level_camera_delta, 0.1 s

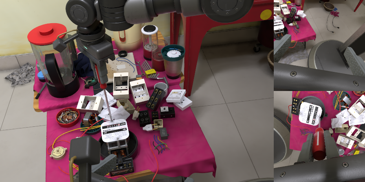R -144 519 663, 0 100 0, -62 0 79, 20. L -19 380 250, 39 49 78, 91 -5 -42, 110. Camera 808, -6 66 75, 100 9 0

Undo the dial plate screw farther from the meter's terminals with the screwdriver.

R502500499500442500480 L500500500
